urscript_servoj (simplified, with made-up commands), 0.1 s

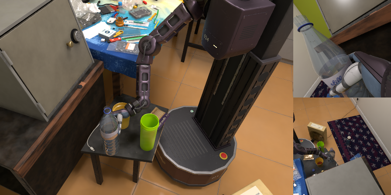R joints 49 11 -120 56 -39 -57 -142, 560 7 161, 62 71 -33, 75 -66 -2, 75, tips 12 -6 104, 17 82 105, 4 82 105, -11 83 103, -23 80 90. Torso joints 572. Camera 698 609 1041, -31 -60 -73, -92 39 6
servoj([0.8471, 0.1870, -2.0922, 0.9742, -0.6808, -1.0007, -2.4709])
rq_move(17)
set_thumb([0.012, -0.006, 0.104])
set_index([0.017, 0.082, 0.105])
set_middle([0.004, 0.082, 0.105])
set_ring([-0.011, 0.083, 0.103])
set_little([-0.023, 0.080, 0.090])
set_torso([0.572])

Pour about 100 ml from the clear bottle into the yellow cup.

servoj([0.8472, 0.1869, -2.0917, 0.9751, -0.6791, -0.9994, -2.4718])
rq_move(64)
set_thumb([0.012, 0.010, 0.107])
set_index([0.017, 0.074, 0.106])
set_middle([0.004, 0.071, 0.104])
set_ring([-0.011, 0.082, 0.103])
